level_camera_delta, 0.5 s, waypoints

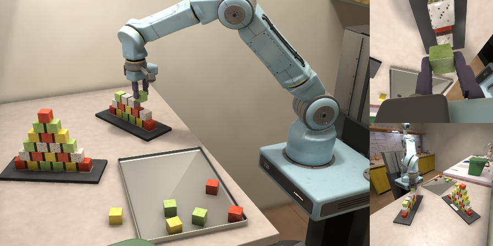R -155 526 1256, 0 100 0, 68 1 73, 30. Base. Camera 1543, 0 45 89, 100 0 0

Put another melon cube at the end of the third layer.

R498504514500500500499
